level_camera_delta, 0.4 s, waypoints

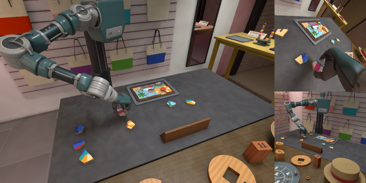R -90 497 535, -1 100 0, 79 1 61, 27, tips 15 15 125, 15 72 125, 7 43 67, -10 40 59, -21 40 54. Base. Camera 562, -2 58 82, 100 3 0

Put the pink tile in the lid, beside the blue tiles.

R582497614500508500485t501508499i501492499m500501498r499502498l500501499 B500500500
